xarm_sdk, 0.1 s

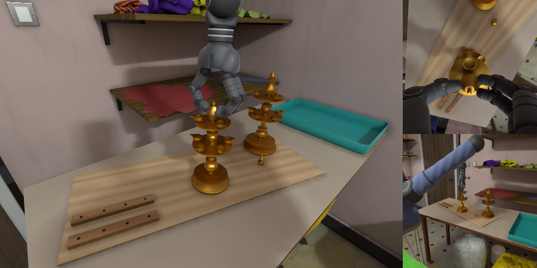R 689 -176 260, -2 6 -100, -94 -35 0, 29, tips 0 -28 159, 15 23 160, -15 24 160. Camera 282 136 478, 73 -48 -49, -55 -84 2
arm.set_servo_cartesian([689.2, -175.6, 259.6, -180.0, 3.5, -69.7])
arm.set_gripper_position(161)
arm.move_thumb(0.0, -27.6, 158.9)
arm.move_index(15.2, 23.4, 160.4)
arm.move_middle(-15.2, 24.1, 160.1)

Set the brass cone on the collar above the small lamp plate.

arm.set_servo_cartesian([689.3, -175.7, 259.1, -179.9, 3.5, -69.7])
arm.set_gripper_position(80)
arm.move_thumb(0.0, -16.0, 152.9)
arm.move_index(15.2, 13.5, 155.9)
arm.move_middle(-15.2, 14.2, 156.1)
